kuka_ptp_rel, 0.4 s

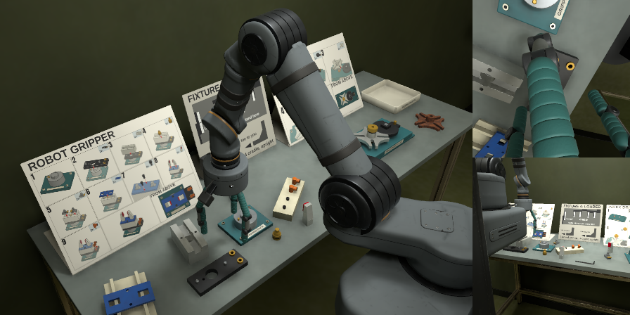R joints -32 26 36 123 -7 25 26, 506 115 110, 0 0 -100, -44 -90 0, 101. Torso joints 871. Base. Camera -95 592 884, 61 -52 -59, -65 -76 -1

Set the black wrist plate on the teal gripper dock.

PTP_REL {A1 -6.23, A2 0.09, A3 8.22, A4 -0.55, A5 3.80, A6 -9.07, A7 10.98}
GRIP(97.8)
